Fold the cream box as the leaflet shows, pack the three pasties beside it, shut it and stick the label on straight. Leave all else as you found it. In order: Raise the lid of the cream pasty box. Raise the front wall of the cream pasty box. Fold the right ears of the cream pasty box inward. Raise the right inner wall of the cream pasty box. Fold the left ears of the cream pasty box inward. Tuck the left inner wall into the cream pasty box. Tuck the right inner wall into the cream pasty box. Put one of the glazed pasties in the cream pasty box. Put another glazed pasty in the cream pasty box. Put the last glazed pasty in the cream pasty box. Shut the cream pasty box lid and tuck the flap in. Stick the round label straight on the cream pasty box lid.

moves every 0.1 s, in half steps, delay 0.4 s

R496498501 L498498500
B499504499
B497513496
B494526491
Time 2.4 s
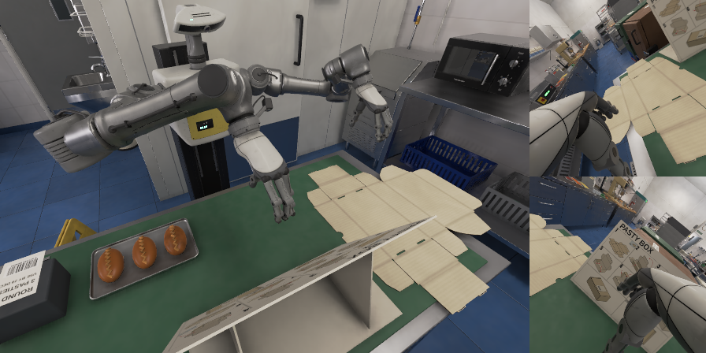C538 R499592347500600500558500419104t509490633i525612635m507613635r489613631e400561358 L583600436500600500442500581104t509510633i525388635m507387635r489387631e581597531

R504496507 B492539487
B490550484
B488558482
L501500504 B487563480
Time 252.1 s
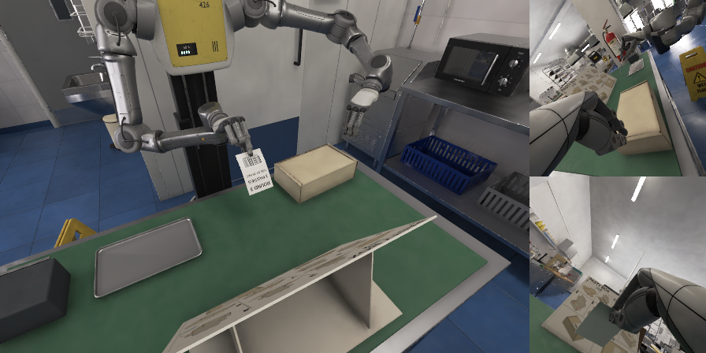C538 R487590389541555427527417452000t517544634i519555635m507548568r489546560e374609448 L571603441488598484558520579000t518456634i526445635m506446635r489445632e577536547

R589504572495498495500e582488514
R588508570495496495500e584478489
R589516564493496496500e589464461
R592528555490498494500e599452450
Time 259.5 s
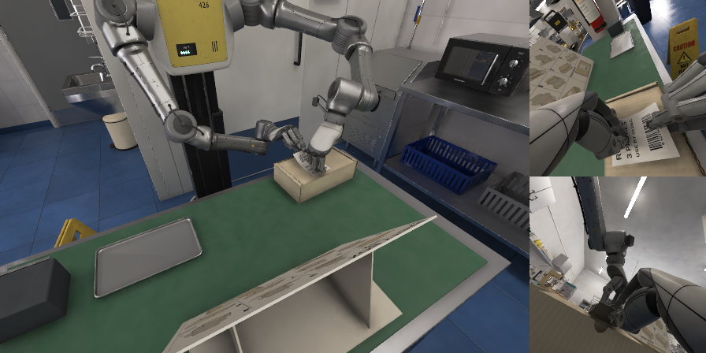C538 R528614426549542423515410460000t517543634i516568636m507548568r489546560e421597443 L539617408511599513561483577000t517459633i525448633m506448634r489445632e572536497

R498502500i499505501 L489486515t501495499i501499501m500501500
Ri499505501e507492494 L482488525t502489497i499505499m500503499
R495502503i499504500 L477490533t503485495i498509497m500504498
Ri500503500 L480498528t502490497i498506498m500502499
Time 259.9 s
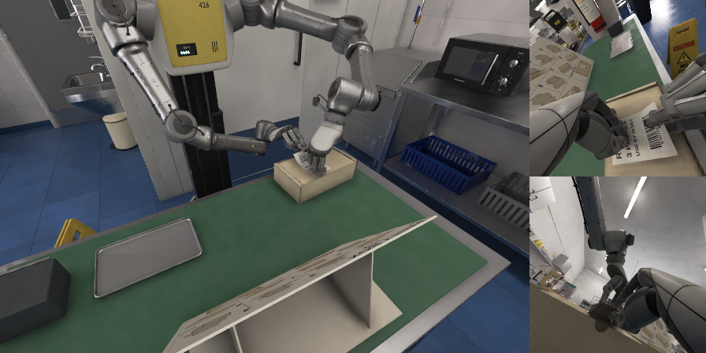C538 R528614426549542424515410460001t517543634i516573636m507548568r489546560e421597442 L539616409511598514561483577000t517458633i525446634m506447634r489445632e573536497

Ri500503500 L487508516t500500501i499501499m500500499
Ri500504500 L495516505t500501501i499500500m500499500
L497518503t500501500
Ri499503500 L497516503
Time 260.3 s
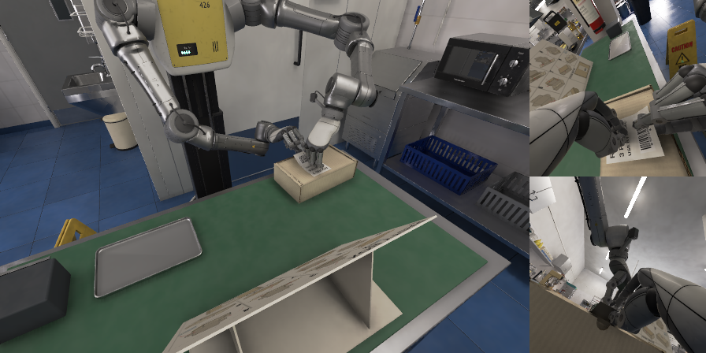C538 R529615426549542424515410460004t517544634i515578637m507548568r489546560e423595441 L537614413511598514561483577000t518454632i526445635m507447635r489445632e574534500

Ri499504500 Li501499500m500501500
hold
Ri500503500 Li501497501
Ri500503500
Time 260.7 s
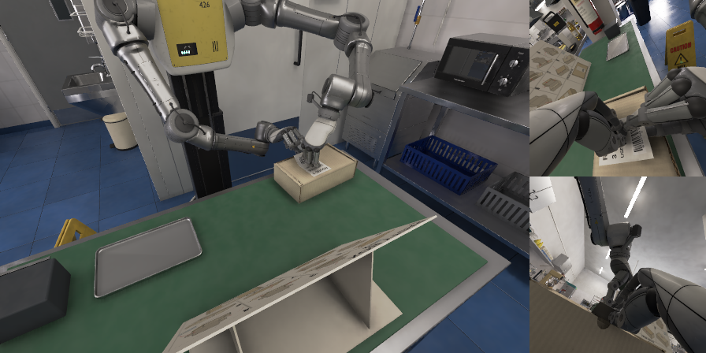C538 R529615425549542424515410460007t517543634i515583637m507548568r489546560e423595441 L535616415510599513561483577000t517456634i525446635m507446635r489445632e574534501

hold
Ri499502499
R495498505
R490498511i500501500 Lt500498499
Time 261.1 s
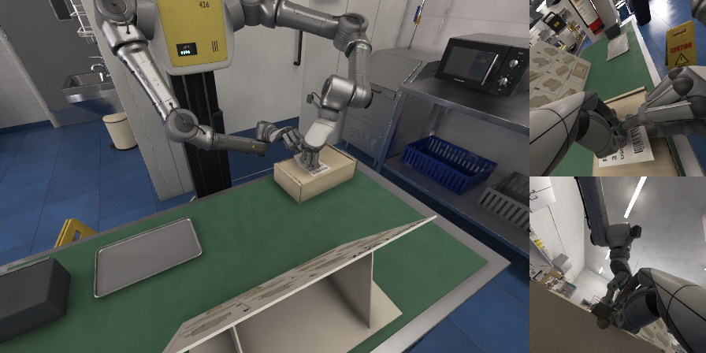C538 R529615426549542423515410460009t517543634i514586637m507548568r489546560e423595441 L535616414510599513561483577000t517458634i525448634m507447635r489445632e574535501

R488496518i500501500
R485496520
R484496525 L501512506
R480494528
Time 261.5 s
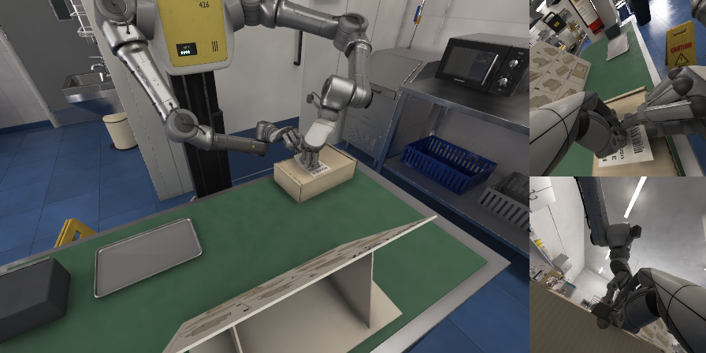C538 R528615426549542423515410460010t517543634i514589636m507548568r489546560e423595441 L535616414510599513561483577000t517458634i525447634m507447635r489445632e574535501

R484494525 Li501495502
R488494518 Lt500498499m500498501
hold
R496496509 Li502494502
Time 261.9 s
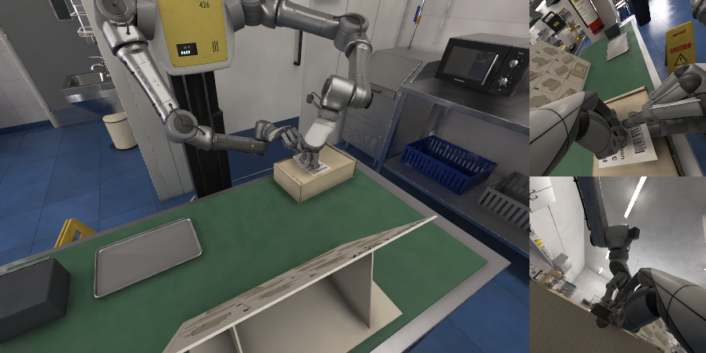C538 R527615427548542423515410460011t517542635i514590636m507548568r489546560e422596442 L535617415510599514562483577000t517459633i525449634m506448634r489445632e574535501

hold
hold
hold
R498494507
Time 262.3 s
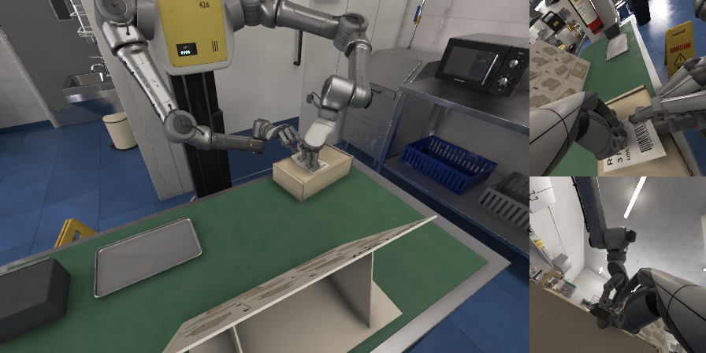C538 R525615430548542423515410460014t517540635i514590636m507548568r489546560e420597443 L535617415510599514561483577000t517460633i524449633m506449634r489445632e574535501

R496492507
R494490510
R491494506i502502500
R491496506
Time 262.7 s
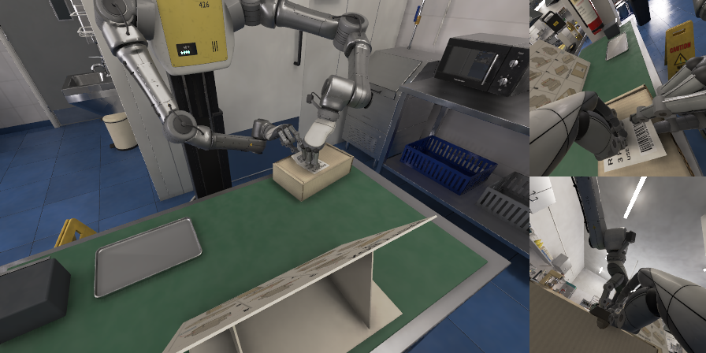C538 R525615430548542423515410460013t517540635i514590636m507548568r489546560e420597443 L535617415510599514561483577000t517459633i525449633m506449634r489445632e574535501

R491498506i502503500
R492498508i502503500 Lt500498499i502494502
R492498510i502502500
R494498508i502502500
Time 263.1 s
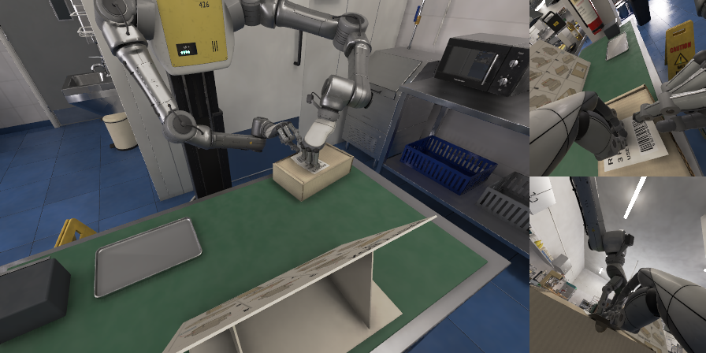C538 R525613432549542424515410460010t517543634i514590636m507548568r489546560e420597443 L535617415511599514561483577000t517459633i525449633m506448634r489445632e574535501

Ri502501500
Ri502501500
Ri502501500
Ri502500500
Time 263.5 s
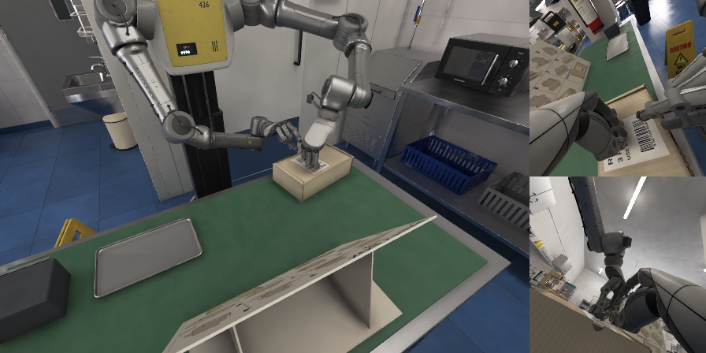C538 R523613434549542424515410460012t517543634i517594636m507548568r489546560e419598443 L535617415511599514561483577000t517459633i525449633m506449633r489445632e574535501

R486492503t496478500i496485499m500499512r500497511
R468478512500498502500i496485499 Li502493503
R442466509503494505500t497482500e454502458 L501502504500494498500
R421458489507488511500m500500503r500500503e426496428 L501490506500486498500
R408458470510482514500e403488411 L496484516500484500500
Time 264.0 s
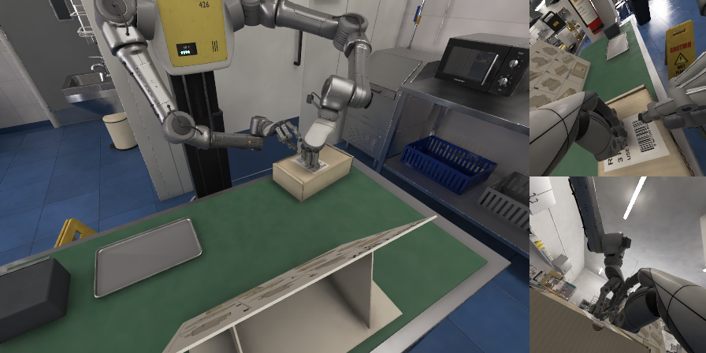C538 R523613434549542423515410460013t517543634i520595636m507548568r489546560e419598443 L535617415511599513561483577000t517459633i525449633m506449633r489445632e574535501

R401456461512480515500e392480410 L484484527500490500500t501496499i500500501m500501500
R399454462512480515500e391468414 L473488538500494500500t502489497i498506498m500502499
R400454464510480516500e392458418 L466492546t499508501i499499500m500499500
R402456463510480516500e389446421 L469500541t499506502i500498500
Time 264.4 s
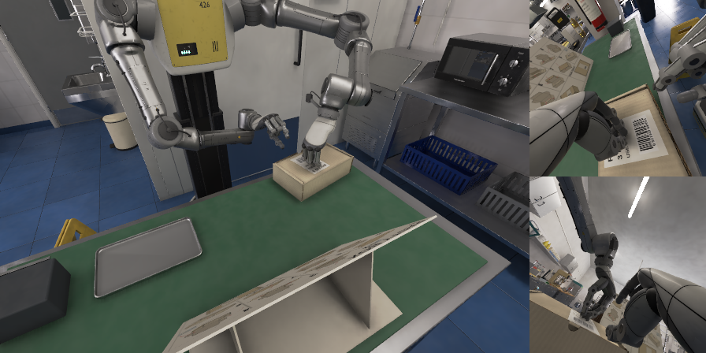C538 R511607434551548428523412458026t514522634i516581635m507547580r489543571e409598435 L536616416510598514557483581000t517458632i527443635m506447635r489445632e575533502

R403458461512480515500e386434426 L478508528t499505502
R422466468510484514500e409440445 L487516514t500501501i500501500
R459482486e454466473 L491522506t500498500
R489494499 L497518503t500497500
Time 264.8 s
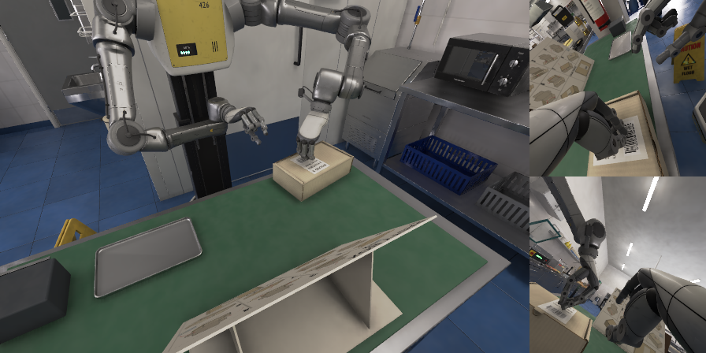C538 R491598427554560441539420455026t514522634i516580635m507547580r489543571e387593417 L531614423510599514553483583000t517458632i526444635m506446635r489445632e577530506

L501512506
Lt500498501i500498501m500499501
Lt500497501
R500500500 Lt501496500i500499501
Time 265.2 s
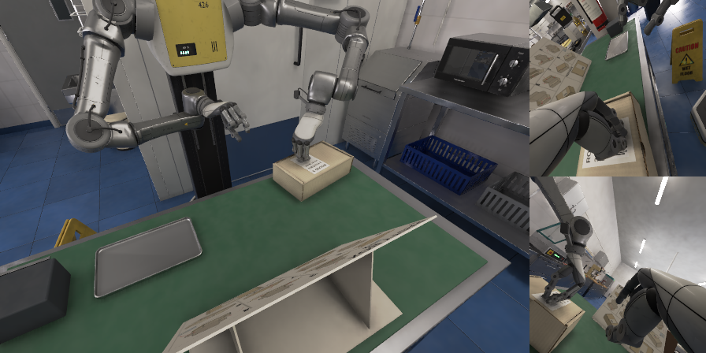C538 R478593422554567450550426455026t514522634i516580635m507547580r489543571e369582406 L528617425509599514553483583000t517460634i525446635m506446635r489445632e577531508

Lt500495498i499500500m500501500
Lt501489496i499504499m500502499
Lt501495499i500501500m500501500
Lt500496499
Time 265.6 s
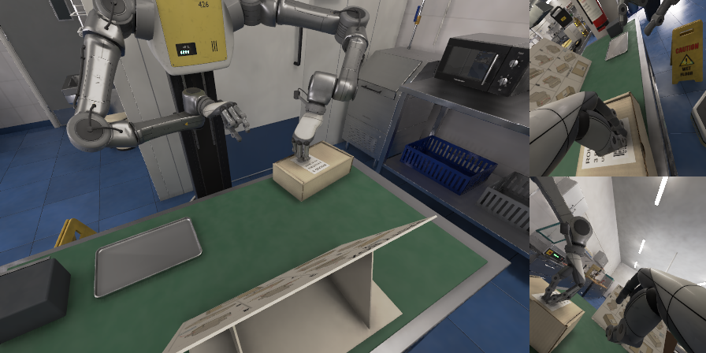C538 R478593422554567449549426455026t514522634i516580635m507547580r489543571e369582406 L528617425509599514554483583000t517458635i525446635m506446635r489445632e577531508

R502500501
Lt501495499
hold
Lt501495498
Lt501496498i500499500m500499500
hold
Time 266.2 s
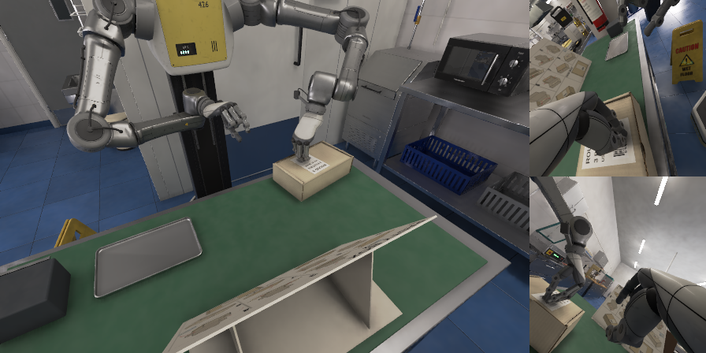C538 R479593422554567449549426455026t514522634i516580635m507547580r489543571e369582406 L528617425509599514554483583000t517457635i525447635m506447635r489445632e577531508

Lt501495499i500500499
L503502505i500501500
L505490503i500501500
L511484493m500501500
L517482479
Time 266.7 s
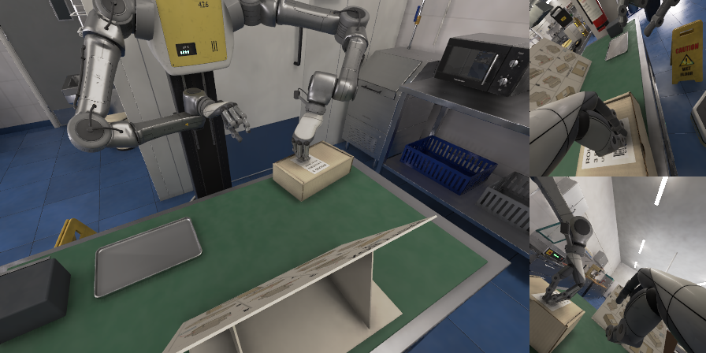C538 R479593422554567449549426455026t514522634i516580635m507547580r489543571e369582406 L528617425509599514554483583000t517457634i525446635m506446635r489445632e577531508

L526488464
L531494453
L536498447
L538498447
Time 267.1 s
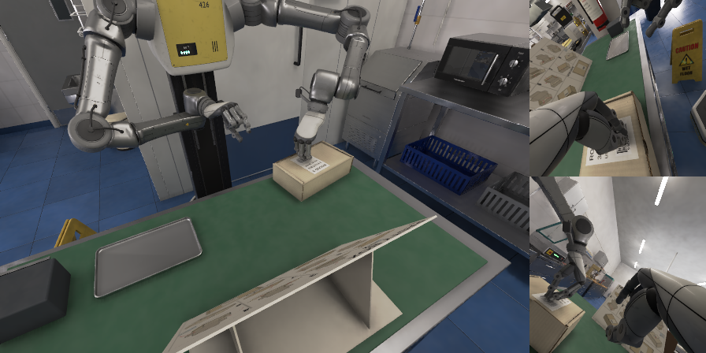C538 R479593422554567449549426455026t514522634i516580635m507547580r489543571e369582406 L530615425509599514553483583000t517456634i525445635m506446635r489445632e577530508

L529504462
L514510482
L503516495500498498500
L498518500
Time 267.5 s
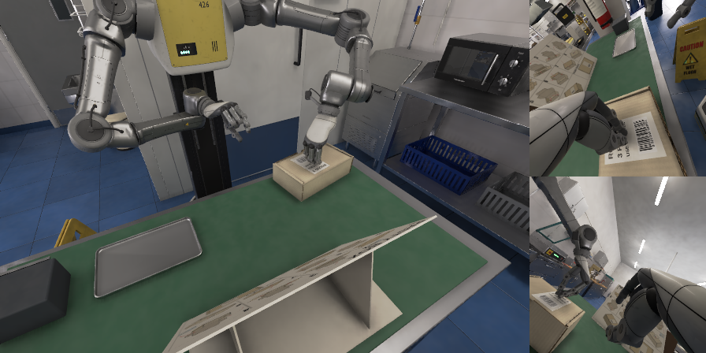C538 R479593422554567449549426455026t514522634i516580635m507547580r489543571e369582406 L537614415509598515554483583000t517456635i525445635m506446635r489445632e576532503

L499514502
L501514504
L501514504i500499500m500499500
Lt501495498
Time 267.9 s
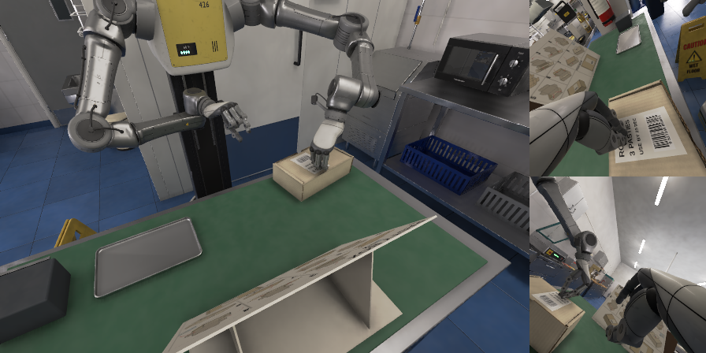C538 R479593422554567449549426455026t514522634i516580635m507547580r489543571e369582406 L540616411509598515553482583000t517457635i525447635m506447635r489445632e574534500

Lt501495498
hold
L503510505t501496498i501498501
L504490507t500501499i501493502m500494501r500495500
L507464511500500500500t498512500i503482503m500486502r500488500
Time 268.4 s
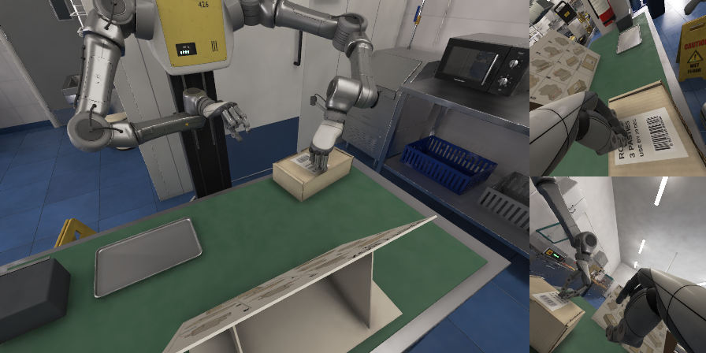C538 R479593422554567449549426455026t514522634i516580635m507547580r489543571e369582406 L540616410509599515553483583000t517458635i525448634m506447634r489445632e574535500

L512446524496498501500t496521500i501475502m500476501r500475501
L522442544492496502500t497520500i500480500m500481500r500481500
L532452570489494505500i498487499m500487500r500487499
L543460588487492507500i499495499
L548466597486490510500t500501500
